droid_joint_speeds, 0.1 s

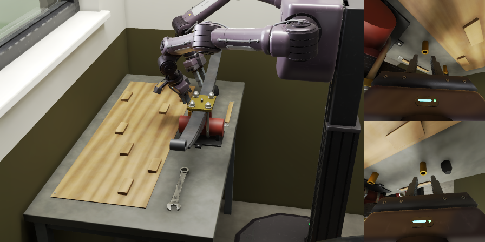R joints 96 37 -136 68 -70 39 -46, 456 -333 82, -41 14 -90, -30 -95 0, 34. L joints 85 -11 -121 47 -55 41 19, 485 -119 83, -32 -29 -90, 67 -75 0, 33. Torso joints 775. Base. Camera 134 1668 988, 18 -86 -48, -98 -20 -1

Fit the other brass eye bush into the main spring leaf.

[0.00, 0.00, 0.00, -0.01, 0.00, 0.01, -0.01, 0.70, -0.21, -0.20, -0.14, -0.30, 0.11, 0.02, -0.01, 0.70, -0.001, 0.000, 0.000, 0.00]
